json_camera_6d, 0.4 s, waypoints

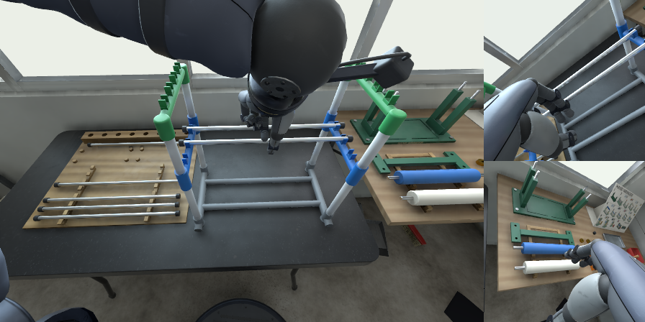R 470 20 337, 0 66 75, 57 -62 55, 96, tips 15 -12 123, 21 106 124, 4 106 125, -13 107 122, -28 104 102. L 53 -37 370, 1 66 75, 3 75 -66, 17, tips 15 -31 124, 24 -63 125, 6 -63 125, -10 -40 66, -22 -39 60. Base. Head 6 49. Camera 610, 0 -66 -75
{"right": {"position": [0.470, 0.020, 0.337], "rotation": [-0.825, -0.425, 0.372, 0.565, -0.618, 0.546], "gripper": 0.096, "thumb": [0.015, -0.012, 0.123], "index": [0.021, 0.106, 0.124], "middle": [0.004, 0.106, 0.125], "ring": [-0.013, 0.107, 0.122], "little": [-0.028, 0.104, 0.102]}, "left": {"position": [0.053, -0.037, 0.370], "rotation": [1.000, -0.028, 0.011, 0.028, 0.750, -0.660], "gripper": 0.017, "thumb": [0.015, -0.031, 0.124], "index": [0.024, -0.063, 0.125], "middle": [0.006, -0.063, 0.125], "ring": [-0.010, -0.040, 0.066], "little": [-0.022, -0.039, 0.060]}, "base": [0.000, 0.000, 0.000], "head": [0.098, 0.851]}

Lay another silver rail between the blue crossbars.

{"right": {"position": [0.470, 0.018, 0.341], "rotation": [-0.830, -0.420, 0.367, 0.558, -0.621, 0.551], "gripper": 0.096, "thumb": [0.015, -0.012, 0.123], "index": [0.021, 0.106, 0.124], "middle": [0.004, 0.106, 0.125], "ring": [-0.013, 0.107, 0.122], "little": [-0.028, 0.104, 0.102]}, "left": {"position": [0.054, -0.038, 0.372], "rotation": [1.000, -0.026, 0.013, 0.028, 0.748, -0.663], "gripper": 0.017, "thumb": [0.015, -0.030, 0.124], "index": [0.024, -0.063, 0.125], "middle": [0.006, -0.063, 0.125], "ring": [-0.010, -0.040, 0.066], "little": [-0.021, -0.039, 0.059]}, "base": [-0.041, 0.000, 0.000], "head": [0.100, 0.850]}
